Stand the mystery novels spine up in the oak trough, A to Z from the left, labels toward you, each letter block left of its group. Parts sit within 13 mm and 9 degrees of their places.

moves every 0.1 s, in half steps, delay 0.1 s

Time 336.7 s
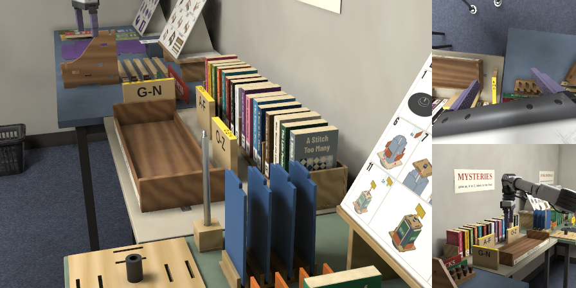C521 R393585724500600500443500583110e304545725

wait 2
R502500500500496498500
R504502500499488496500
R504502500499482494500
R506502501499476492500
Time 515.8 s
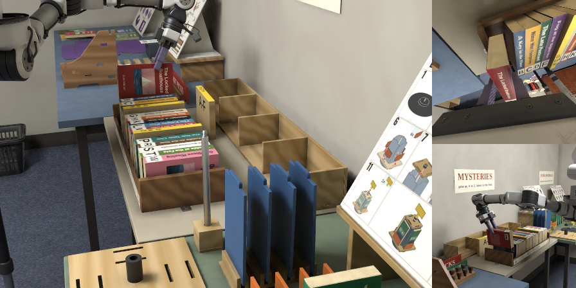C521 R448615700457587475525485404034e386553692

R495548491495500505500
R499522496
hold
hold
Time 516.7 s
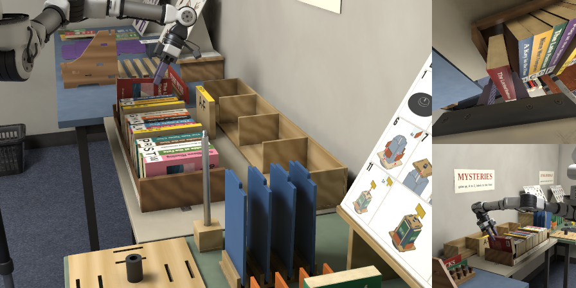C521 R448622698456586474525484405034e387557692

R501528488503498490500
R502540486501498494500
R504540486
R503530490
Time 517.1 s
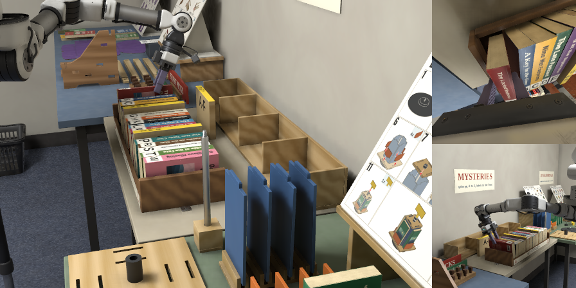C521 R448630696462589474525484405034e383559694

R503520492
R500516496500500500510
R500510498500500500505
hold
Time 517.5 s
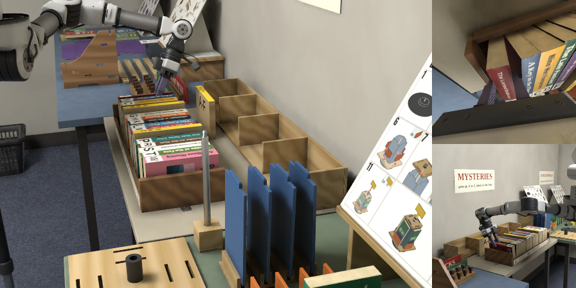C521 R448633695462589475526485405034e384561694

hold
hold
hold
hold
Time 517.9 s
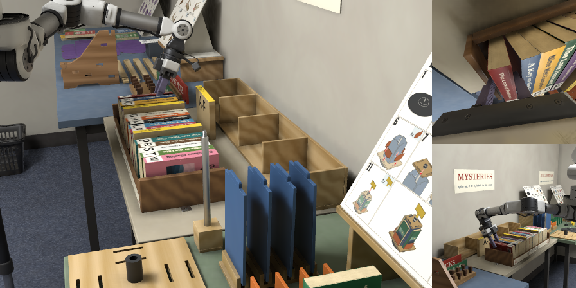C521 R448634695462589475526484405039e384561694

hold
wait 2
R498478504
R497458506500502500503
R501448508500506498500
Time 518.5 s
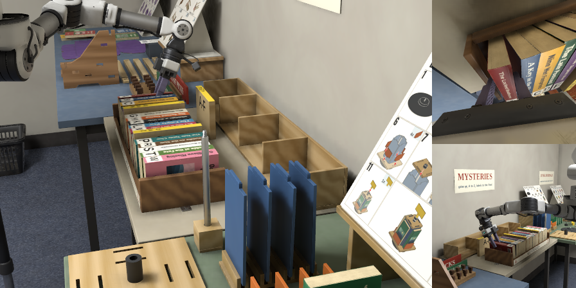C521 R448631695462589475526484405039e383559694

R509454507502512498500
R518472502503522494500
R527486497505530493500
R531494496505534491500
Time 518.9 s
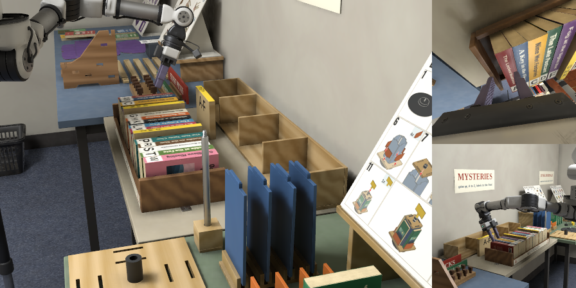C521 R451623696462590481513485402042e386555692

R533496494505536491500
R531496494503534490500
R533494494501534488500
R533494496501536488500
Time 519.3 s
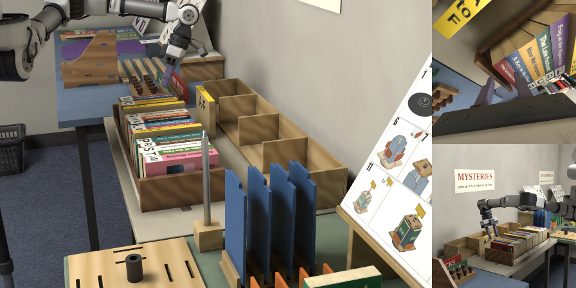C521 R458622695465593493487488402042e389554691

R531496494501536488500
R533496494501534490500
R533494494501534490500
R533494492499536488500
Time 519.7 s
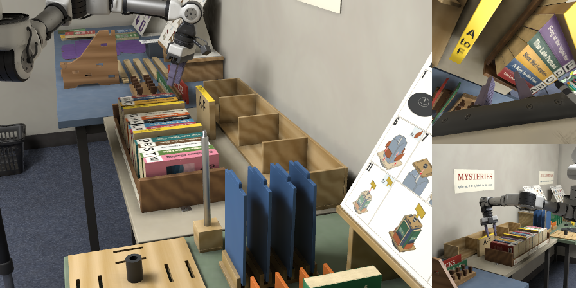C521 R465621694472596502461491409042e391554690

R531494492497536488500
R533494494497536490500
R533494492497534490500
R533496492497534490500
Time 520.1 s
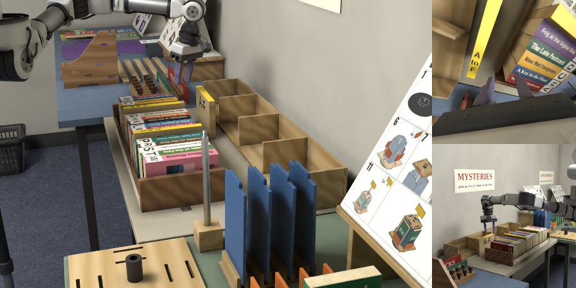C521 R472619692481598507437493423042e393554690

R533496492495536489500
R533494492495536491500
R531494490495534491500
R531494490493534491500
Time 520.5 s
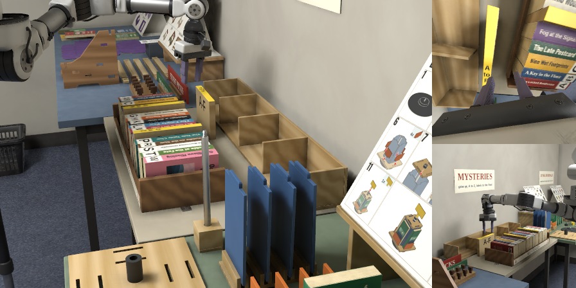C521 R479618690490599507419496442042e395556690

R531494490493536491500
R531494490493534491500
R529494490493532493500
R523496493495526495500
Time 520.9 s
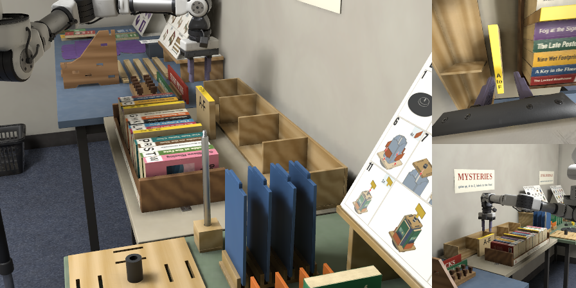C521 R486617688498600504406499465042e397559690

R515498496497518496500
hold
R502500498
hold
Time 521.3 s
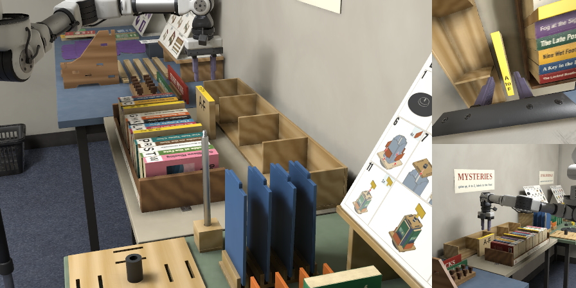C521 R488617687500600502403501475042e398559690

R500500500
hold
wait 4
R498520502498500502500
R498540500
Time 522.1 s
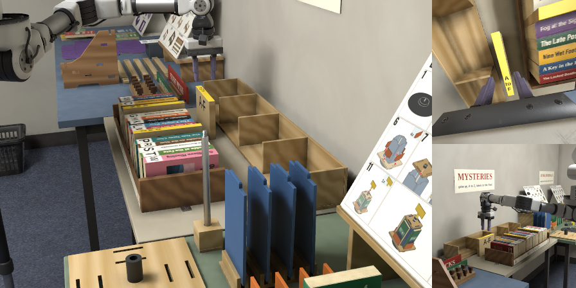C521 R488617687500600501403501475042e398560690

R498548500
R498546500500498500484
R498540500
R500532500
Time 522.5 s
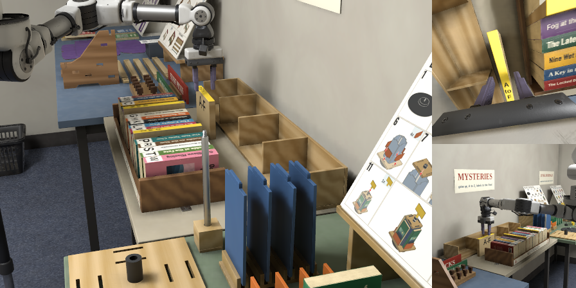C521 R488627687499600501403499475042e398565691

R502520500
hold
hold
R500498502500500500484
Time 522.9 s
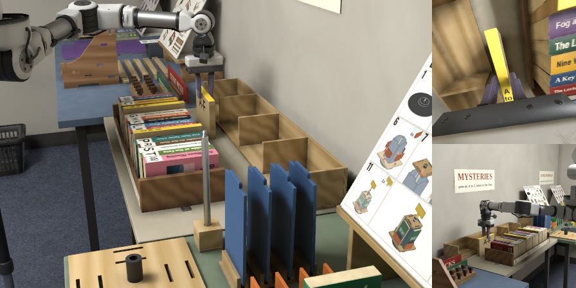C521 R488630687499600500403499474026e398566691

hold
hold
hold
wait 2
R500472500
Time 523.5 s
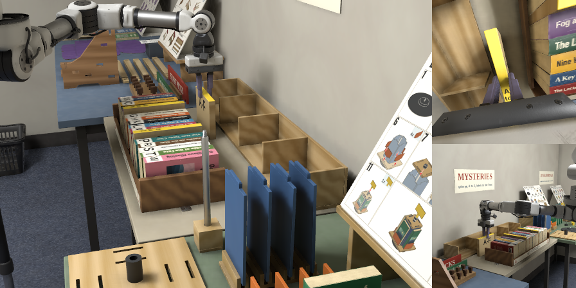C521 R488630687499600500403499474019e398566691

R500442500
R498412500
R498396500
R492390501500494500500
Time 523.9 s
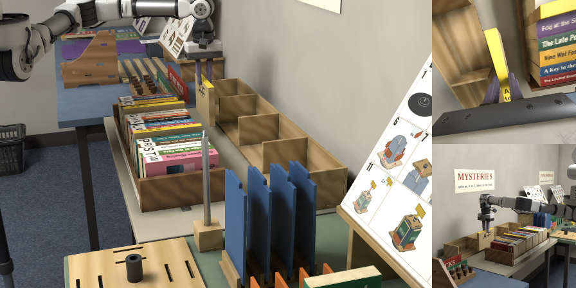C521 R488614688499600500403499474019e398558689

R484398502500486500500
R471432507500474500500
R463468508500466500500
R459490507500462500500
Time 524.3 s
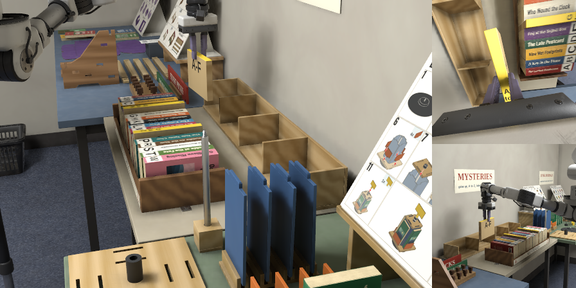C521 R482599689500600500409500458019e392550689

R459496509500462500500
R459496509500462500500
R459496509498462500500
R457496509498462500500
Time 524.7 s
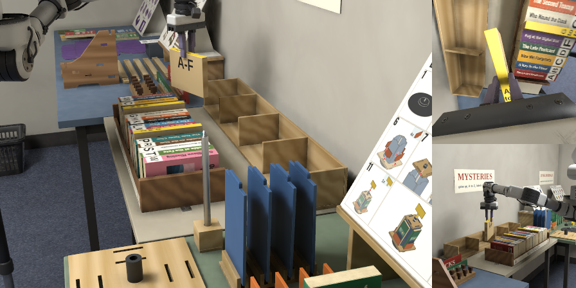C521 R473598690500600500425500434019e383548690

R457496509500462500500
R459496507500460500500
R459496507500460500500e463496504
R459496509500462502500e461510507
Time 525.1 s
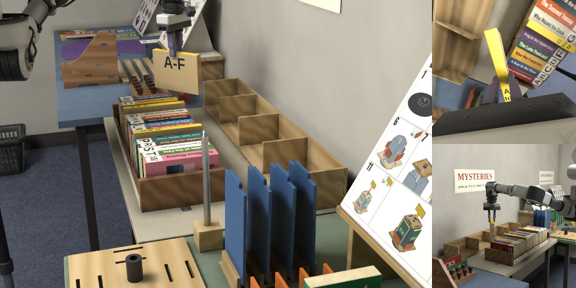C521 R464597692500600500448500415019e374546691

R457496509500462500500e461508505
R457496509500462500500
R459494509500462500500
R459496509500462500500
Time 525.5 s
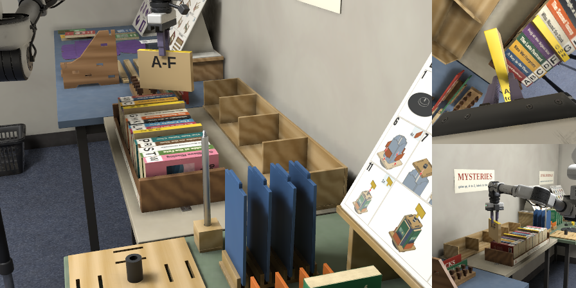C521 R455597694500600500474500403019e365546691

R459496509500462500500
R457496509500462502500e462512501
R457496507500462502500e461518503
R461498509500462500500e460508499
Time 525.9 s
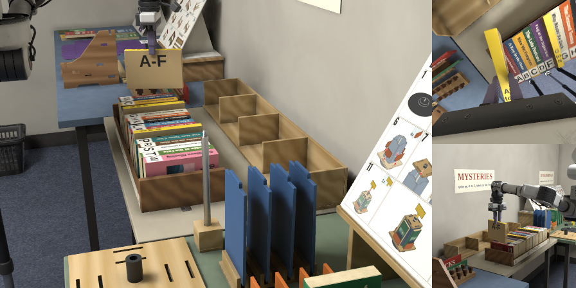C521 R446596696500600500502500400019e356547691

R461496507500464500500
R469496506500472500500
R479496504500482500500
R490498503500490500500
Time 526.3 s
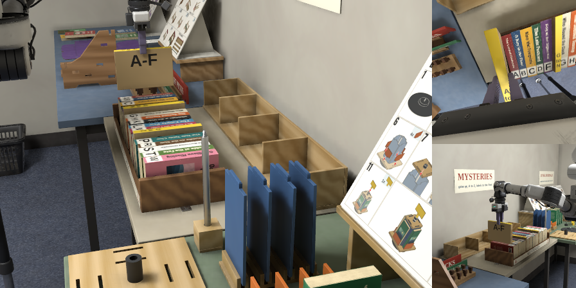C521 R439596697500600500523500403019e349546690

hold
hold
hold
R500510498
R502522496500498500500
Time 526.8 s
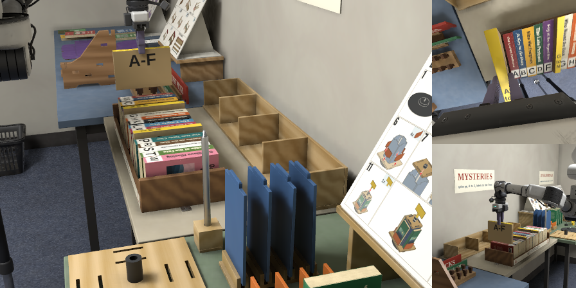C521 R439596698500600500525500403019e349546690

R502528498
R500528500
R500534500
R500540500
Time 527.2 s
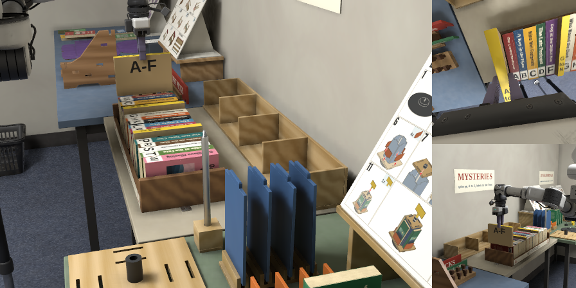C521 R439602697500600500526500403019e349549691

R500548500
R500556500
R500560500
R500560498
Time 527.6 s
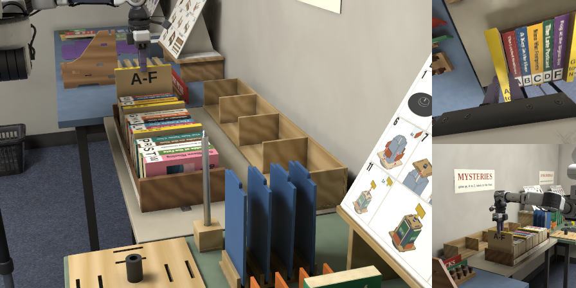C521 R439614697500600500526500403019e349554692

R500556498
R500552500
R500538500
R500524500500500500510
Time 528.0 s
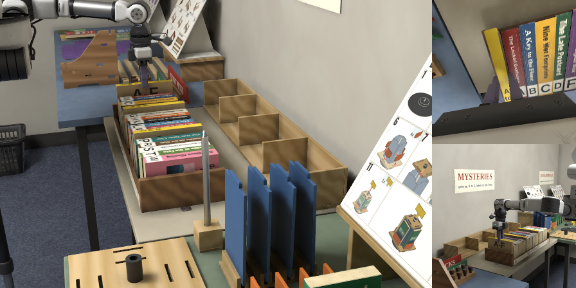C521 R439626697500600500526500403019e349559694

R500512500500500500509
hold
hold
hold
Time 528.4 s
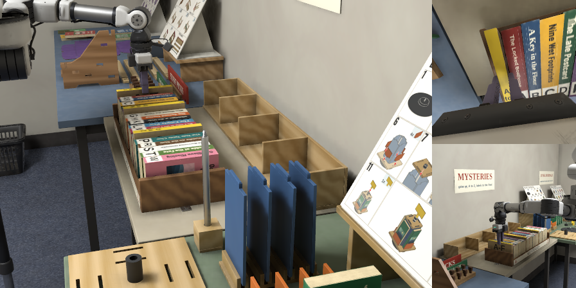C521 R439628697500600500526500403028e349560694

hold
hold
hold
R500476500
R500450498500500500540
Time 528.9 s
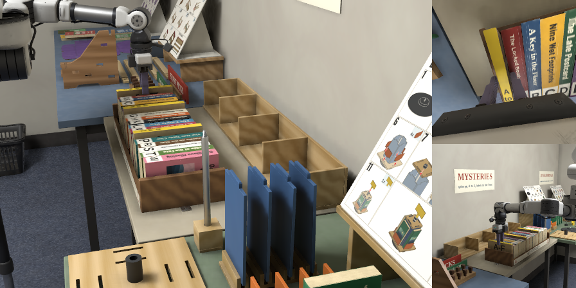C521 R439626697500600500526500403028e349559694

R499434488500500500540
R499432472500500500540
R500430448500500498540
R501428428502500496540
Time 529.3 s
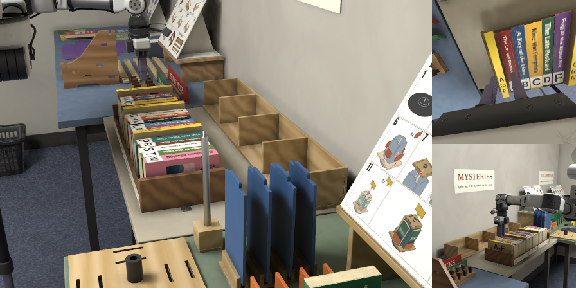C521 R439612691501600501526500403044e348551692

R500430419502500496536e496468487
R500432417500500496500e502494498
R502432420500500496500e508492499
R502434422500500496500e511476493
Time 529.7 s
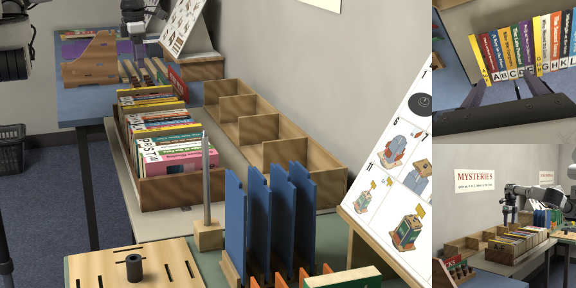C521 R439597674504600502526501403080e348547690

R502448438
R501466458498500498500
R501484478
hold
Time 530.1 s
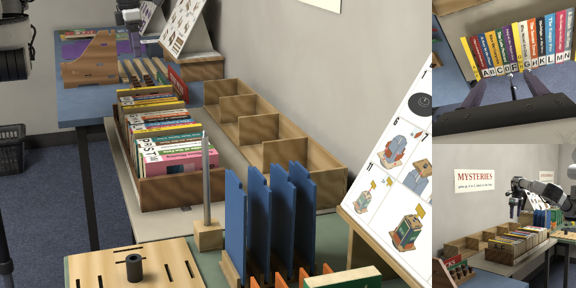C521 R440588664506600502526501403080e350542688

hold
hold
hold
hold
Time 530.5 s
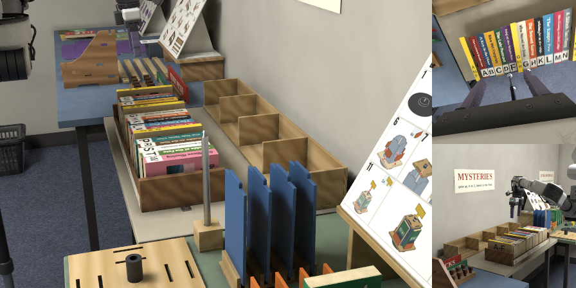C521 R440588664506600502526500403080e350542688

hold
hold
hold
hold
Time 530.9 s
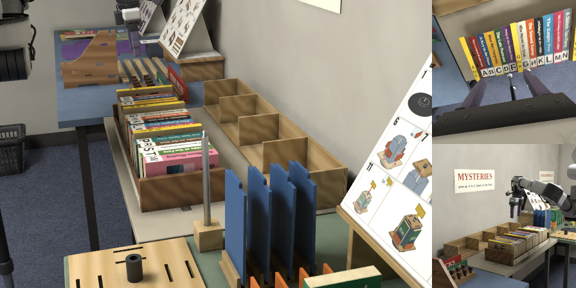C521 R440588664506600502526500403080e350542688

done
